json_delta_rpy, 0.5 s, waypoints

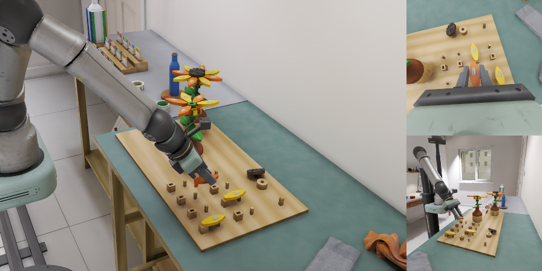R 462 -354 117, 61 -9 -79, -15 -99 0, 24. Base. Camera -49 -1157 816, 44 73 -52, 87 -49 5

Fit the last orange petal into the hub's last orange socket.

{"arm": {"position": {"x": 71.5, "y": 99.4, "z": 124.2}, "rotation": {"roll": -0.3, "pitch": 0.1, "yaw": -34.1}, "grip": 0.00}}
